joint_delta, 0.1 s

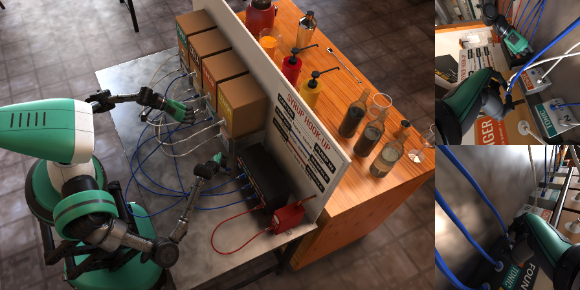R joints 51 31 -43 99 41 -62 -66, 632 -99 846, 73 -23 -64, 5 96 -28, 3, tips 19 34 107, 19 58 108, 6 45 63, -10 43 55, -22 42 50. L joints 50 44 -29 127 44 -67 -44, 560 119 1019, 82 16 -56, -19 98 -1, 3, tips 19 -35 107, 20 -59 107, 7 -46 62, -10 -43 56, -22 -42 51. Torso joints 199. Base. Camera 274 -785 2192, 22 51 -83, 91 -41 0

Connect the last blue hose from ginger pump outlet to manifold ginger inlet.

R501498500497500501499497t501511494i502490494m500500500r500500500l501500501 L500500500500500500500497t501489494i501510494m500500500r500500500l500500500 B500500500
